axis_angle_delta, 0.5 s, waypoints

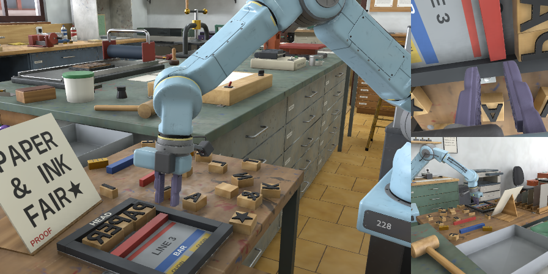R 562 -335 57, 14 4 -99, 22 -98 0, 22. Base. Camera 1044 132 388, -74 -60 -30, -63 78 0

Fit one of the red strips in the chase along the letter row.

position: 0.5 -0.1 -0.5; rotation: -0.60 0.40 0.70 0.3
base: 0.0 0.0 0.0
